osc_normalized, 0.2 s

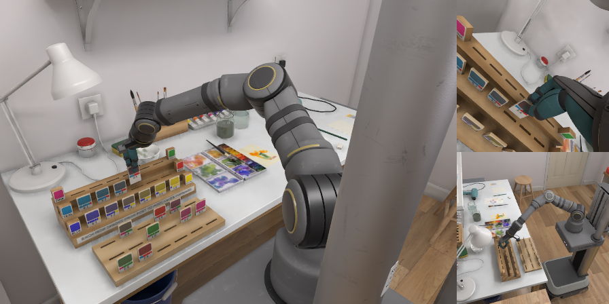R 647 26 123, 0 0 -100, 100 -1 0, 0, tips 13 32 104, 18 44 106, 3 45 105. Base. Camera -129 366 634, 64 -59 -49, -67 -75 2

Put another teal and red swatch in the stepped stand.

[-0.022, 0.005, -0.020, 0.001, -0.041, -0.028, 1.00, 0.000, 0.000, 0.000, 0.000, 0.000, 0.000, 0.000, 0.000, 0.000, 0.000, 0.000, 0.000]
